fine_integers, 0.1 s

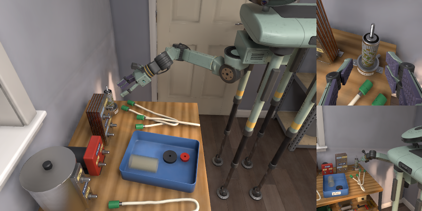R 785 154 138, 81 20 -56, 29 -95 8, 58. Base. Camera 548 996 774, 6 -75 -66, -100 -7 -1
78453,15446,13830,-26732,-4588,-14440,5816,0,0,0

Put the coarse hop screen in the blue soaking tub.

83381,16681,10930,-26353,-3382,-14463,5818,6,5,3
